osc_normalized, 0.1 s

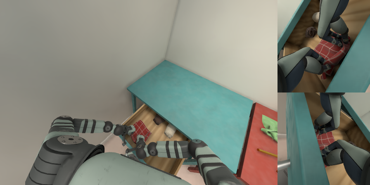R 257 71 679, -11 8 -99, 98 19 -9, 0, tips 14 29 105, 22 40 105, 3 43 106, -11 39 103. L 297 144 685, -11 5 -99, -75 65 12, 0, tips 13 -29 105, 14 -41 105, 4 -40 105, -10 -38 102. Base. Head 18 52. Camera 124 25 1497, 58 19 -79, 31 -95 0

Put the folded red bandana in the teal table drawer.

[-0.005, -0.002, 0.002, 0.000, 0.000, 0.000, 1.00, 0.001, -0.021, 0.012, 0.006, 0.022, 0.011, 0.000, 0.013, 0.003, -0.001, 0.018, 0.001, -0.006, 0.003, 0.003, 0.000, 0.000, 0.000, 1.00, -0.001, 0.020, 0.010, -0.001, -0.017, 0.009, -0.002, -0.013, 0.004, -0.003, -0.017, 0.004, 0.000, 0.000, 0.000, 0.000, 0.000]
